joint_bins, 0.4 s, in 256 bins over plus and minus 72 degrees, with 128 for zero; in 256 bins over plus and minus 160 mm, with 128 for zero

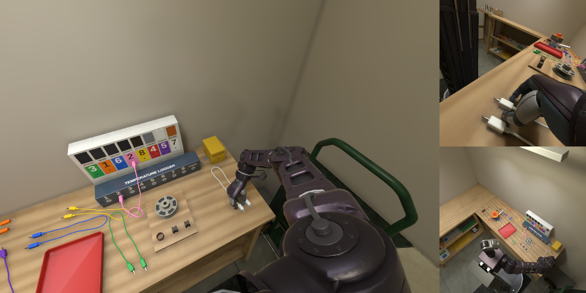R joints 46 48 -91 42 133 -74 -107, 346 -327 12, -37 1 -93, 4 100 0, 13, tips 13 22 104, 13 57 105, 5 37 62, -9 34 55, -18 32 50. Torso joints 848. Base. Head -37 46. Camera 115 -51 725, 56 -42 -72, -60 -80 0

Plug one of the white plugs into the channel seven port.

128 127 128 125 128 126 127 16 127 128 128 128 128 128 128 128 128 128 128 129 128 129 128 128 128 128 128 128 128
